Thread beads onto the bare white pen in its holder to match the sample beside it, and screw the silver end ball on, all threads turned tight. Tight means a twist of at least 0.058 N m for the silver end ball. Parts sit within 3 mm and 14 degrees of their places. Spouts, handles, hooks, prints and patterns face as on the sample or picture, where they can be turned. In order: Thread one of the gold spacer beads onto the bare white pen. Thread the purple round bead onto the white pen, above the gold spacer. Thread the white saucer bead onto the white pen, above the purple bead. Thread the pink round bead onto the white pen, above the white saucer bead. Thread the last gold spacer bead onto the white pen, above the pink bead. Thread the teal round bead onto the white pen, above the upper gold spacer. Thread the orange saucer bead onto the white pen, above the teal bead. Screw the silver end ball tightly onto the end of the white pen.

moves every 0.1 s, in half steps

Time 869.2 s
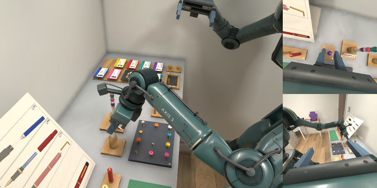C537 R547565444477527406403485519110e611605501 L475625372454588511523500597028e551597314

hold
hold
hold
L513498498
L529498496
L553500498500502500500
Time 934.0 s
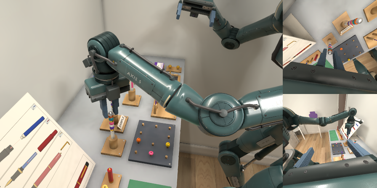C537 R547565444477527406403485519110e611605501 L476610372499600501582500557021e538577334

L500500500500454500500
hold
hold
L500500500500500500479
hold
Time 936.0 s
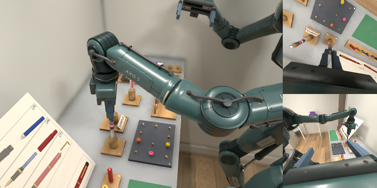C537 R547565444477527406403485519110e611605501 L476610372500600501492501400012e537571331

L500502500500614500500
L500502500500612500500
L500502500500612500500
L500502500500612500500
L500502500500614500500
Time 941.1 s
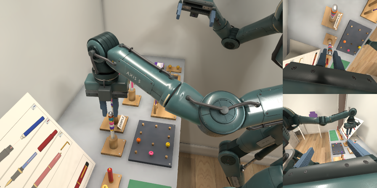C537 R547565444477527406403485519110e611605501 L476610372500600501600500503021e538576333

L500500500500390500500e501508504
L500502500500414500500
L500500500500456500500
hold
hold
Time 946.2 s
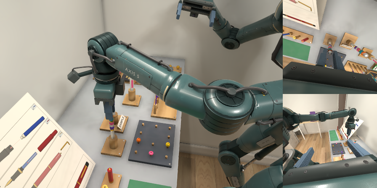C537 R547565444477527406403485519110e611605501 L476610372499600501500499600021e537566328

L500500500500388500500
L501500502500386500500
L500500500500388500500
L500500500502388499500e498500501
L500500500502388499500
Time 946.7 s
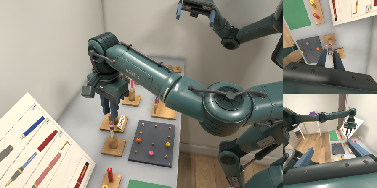C537 R547565444477527406403485519110e611605501 L476610372499600501414499552021e537568329

L500500500500412500500
L500500500499456498500
L500500500
L500500500500498500500
L500500500500500500479
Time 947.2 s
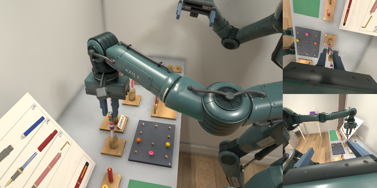C537 R547565444477527406403485519110e611605501 L476610372499600501403499524021e537568329

L500500500
hold
hold
hold
hold
L500500500500524500500
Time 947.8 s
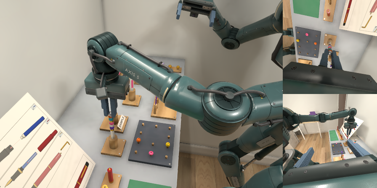C537 R547565444477527406403485519110e611605501 L476610372500600501403500526012e537568329

L500500500500568500500
L500500500501600502500
L500500500501612502500
L500502500500614500500
L500502500500614500500e500492497
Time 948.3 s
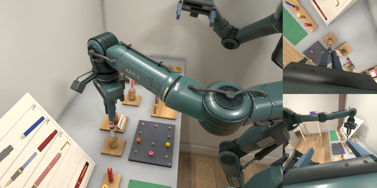C537 R547565444477527406403485519110e611605501 L476610372500600501461499592013e537567329

L500502500500614500500
L499500498501612502500
L500500500501588502500
L500500500500546500500
hold
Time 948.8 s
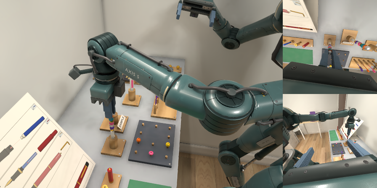C537 R547565444477527406403485519110e611605501 L476610372500600501531499595012e537566328

hold
hold
L500500500500500500516
hold
hold
hold
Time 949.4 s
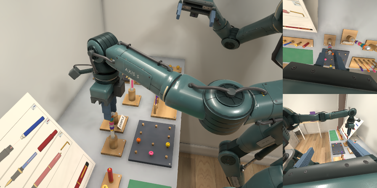C537 R547565444477527406403485519110e611605501 L476610372500600501531499595028e537566328

hold
hold
L500494500501498504500
L500484500503494510500
L502474499505488516500
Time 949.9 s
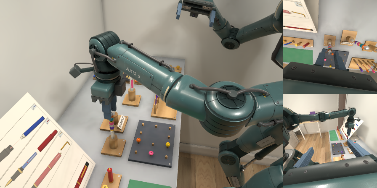C537 R547565444477527406403485519110e611605501 L476609372496600502529499596028e537566326

L506464498507482522500e508492451
L512464496509480526500
L521470494512480526500
L527478492512480526500
L530482493512482526500
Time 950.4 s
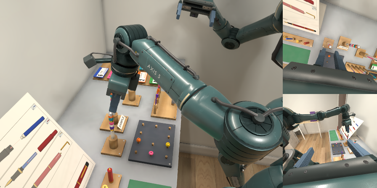C537 R547565444477527406403485519110e611605501 L480601371473596508512496599028e542566311

L528484494512484523500
L526486495509486518500
L518490497506490511500
hold
L500500500501500502500
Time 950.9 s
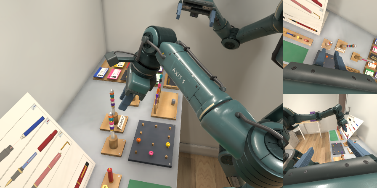C537 R547565444477527406403485519110e611605501 L486598370458590510503490599028e546568302

hold
hold
hold
hold
hold
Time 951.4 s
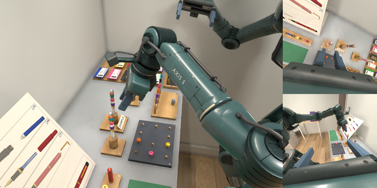C537 R547565444477527406403485519110e611605501 L485598370458590511503490599028e546568302

hold
hold
hold
hold
hold
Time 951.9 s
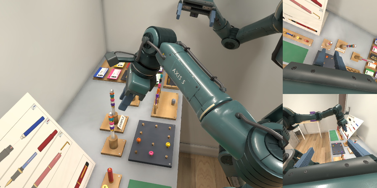C537 R547565444477527406403485519110e611605501 L485598370458590511503490599028e546568302

done
